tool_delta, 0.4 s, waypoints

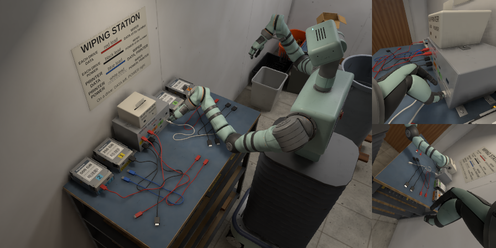R 364 900 1387, -9 98 15, -85 0 -53, 8, tips 13 25 105, 13 54 105, 5 36 62. L -79 1059 1085, -55 75 36, 48 -7 88, 11, tips 13 -23 104, 13 -57 105, 5 -37 62. Base. Camera 1132, 0 71 70, 100 0 0

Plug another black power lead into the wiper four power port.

R500500500500500500501t500499500i500501500m500500499 L516502471500500499499t500500500i500500500m500500500 B500500500
